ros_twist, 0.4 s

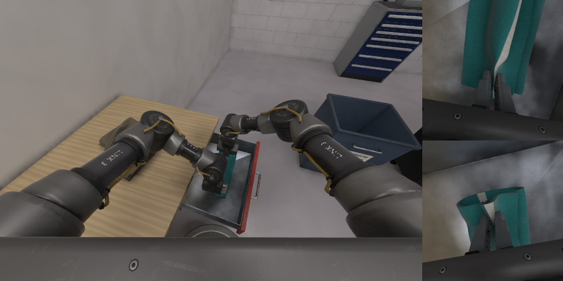R 578 -93 696, 13 -4 -99, -32 -95 0, 9. L 378 -25 696, 25 -8 -97, -32 -95 0, 8. Base. Head 0 52. Camera 125 0 1416, 62 0 -79, 0 -100 0

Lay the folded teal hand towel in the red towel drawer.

right_twist: {linear: {x: 0.002, y: 0.003, z: -0.018}, angular: {x: 0.00, y: 0.00, z: 0.00}}
right_gripper: {position: 0.006}
left_twist: {linear: {x: 0.001, y: 0.005, z: -0.019}, angular: {x: 0.00, y: -0.02, z: -0.01}}
left_gripper: {position: 0.005}
cmd_vel: {linear: {x: 0.000, y: 0.000}, angular: {z: 0.000}}
head: {pan: 0.00, tilt: 0.00}
